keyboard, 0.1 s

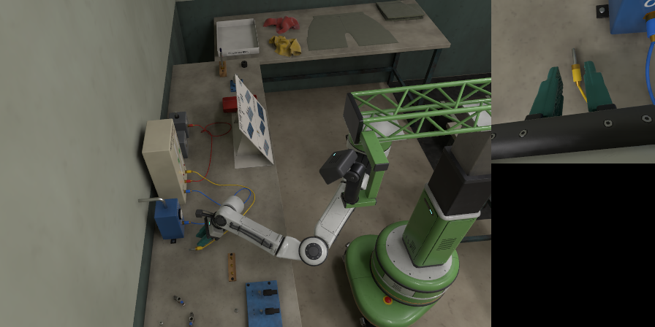R -263 1329 800, -63 77 -12, -19 0 98, 30. Base. Camera 2252, -5 74 67, 100 6 0

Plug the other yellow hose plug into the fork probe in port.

> a2 f11
